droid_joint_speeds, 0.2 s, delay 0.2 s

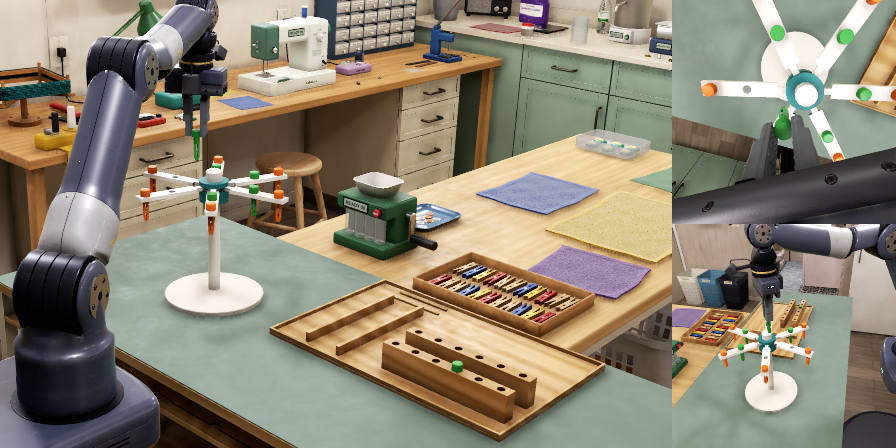R joints -29 46 32 0 103 -5, 561 282 349, -1 0 -100, 57 -82 0, 18. Torso joints 581. Base. Camera -689 -1161 869, 71 61 -35, 66 -75 4

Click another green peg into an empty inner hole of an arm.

[-0.10, 0.14, -0.06, 0.02, -0.07, -0.02, 0.93, 0.000, 0.000, 0.000, 0.00]
